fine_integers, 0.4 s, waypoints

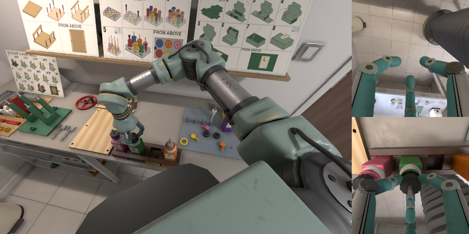R 461 12 179, 0 0 -100, -92 -38 0, 33, tips 0 -24 146, 21 12 146, -21 12 146. L 269 426 584, 0 0 -100, 5 -100 0, 40, tips 0 28 146, 24 -14 146, -24 -14 146. Head -25 50. Camera 95 -30 690, 58 -28 -77, -43 -90 0
46137,1228,17869,-26106,17458,49,3271,0,-2413,14609,2131,1241,14606,-2083,1247,14583,26917,42550,58397,-31380,-758,25,3973,0,2802,14636,2392,-1396,14617,-2414,-1395,14620,-4430,8728

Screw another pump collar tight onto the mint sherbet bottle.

46122,1215,17917,-14415,27910,35,1766,0,-58,13406,-777,-359,12754,565,-463,12877,26911,42553,58396,-31380,-767,21,3985,0,2820,14639,2428,-1405,14628,-2439,-1422,14630,-4423,8728
